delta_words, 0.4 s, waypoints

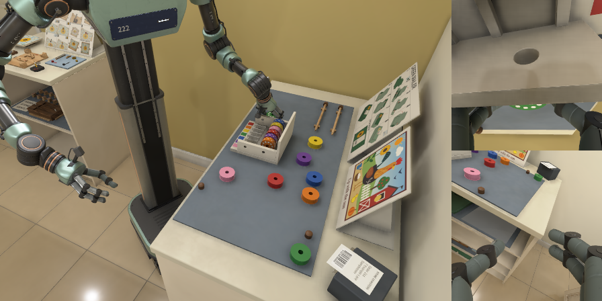R -350 657 581, 85 47 -21, -3 -37 -93, 56, tips 0 -37 145, 12 36 146, -12 37 147. L 205 754 1108, 33 86 39, -79 2 62, 52, tips 0 34 146, 12 -36 147, -12 -35 147. Base. Camera 782, 0 66 76, 100 0 0

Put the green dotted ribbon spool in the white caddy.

R right 1t500500500i500500500m500500500 L left 2 up 12 away 1 tipnear 1 tipleft 1 close 20t500489498i500510498m500511498 B500500500
